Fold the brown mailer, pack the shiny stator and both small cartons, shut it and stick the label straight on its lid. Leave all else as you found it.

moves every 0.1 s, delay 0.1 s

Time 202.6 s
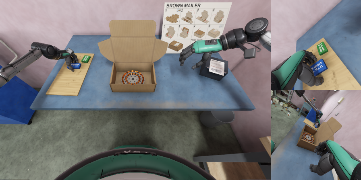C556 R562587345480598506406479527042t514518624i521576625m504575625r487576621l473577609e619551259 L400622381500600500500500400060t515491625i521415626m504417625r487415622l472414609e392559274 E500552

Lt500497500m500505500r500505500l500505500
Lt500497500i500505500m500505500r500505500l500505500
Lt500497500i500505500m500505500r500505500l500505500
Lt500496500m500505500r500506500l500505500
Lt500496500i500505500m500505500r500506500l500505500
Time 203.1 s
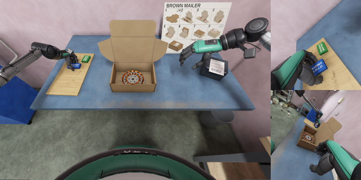C556 R562587345480598506406479527042t514518624i521576625m504575625r487576621l473577609e619551259 L400622381500600500500500400052t515488625i521419626m504424625r487422622l472422609e392559274 E500552

Lt500496500i500505500m500499500r500506500l500505500
Lt499495500i500505500m500498500r500506500l500505500
Lt499495500i500506500r500506500l500505500
Lt500494500i500506500r500506499l500505500
Lt500499500i500506500r500501499l500505500
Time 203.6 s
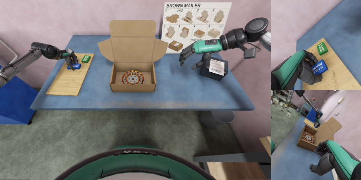C556 R562587345480598506406479527042t514518624i521576625m504575625r487576621l473577609e619551259 L400622381500600500500500400043t515482625i521423626m504426625r487430622l472429609e392559274 E500552

Li500506500l500505500
Li500507499l500505500
Lt500497499i500502499l500503500
Lt500490498i500504499m500502500l500494500
Lt501484497i500505499m500503499r501501500
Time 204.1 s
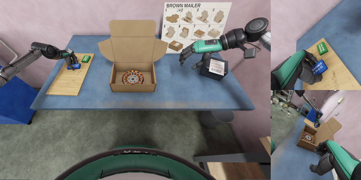C556 R562587345480598506406479527042t514518624i521576625m504575625r487576621l473577609e619551259 L400622381500600500500500400040t515482625i521429626m504425625r487431621l472437609e392559274 E500552

Lt501482497i500508499m500504499
Lt501484497r500502499
L500497500i500510498r500503499l501500500
L500491500
L500479501
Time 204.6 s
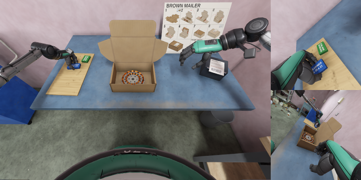C556 R562587345480598506406479527042t514518624i521576625m504575625r487576621l473577609e619551259 L400622381500600500500500400036t516479624i521428626m504428625r487430622l472430609e392559274 E500552

L500466501
L500468500
L500483500
hold
hold
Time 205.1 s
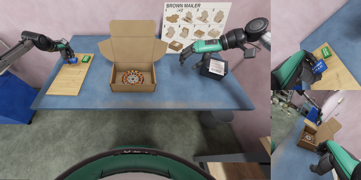C556 R562587345480598506406479527042t514518624i521576625m504575625r487576621l473577609e619551259 L400610381500600500500500400036t516479624i521428626m504428625r487431621l473431609e389556273 E500552

L500499500
L505490494
L514475484
L523469478
L530473476
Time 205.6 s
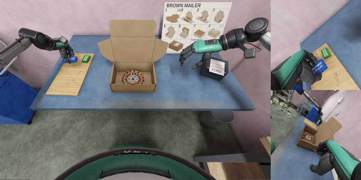C556 R562587345480598506406479527042t514518624i521576625m504575625r487576621l473577609e619551259 L403605378500600500500500400036t516479624i521428626m504428625r487431621l473431609e387554270 E500552

L537482476e491492491
L543490478e495495495
L546495478
L547496478
L547496478
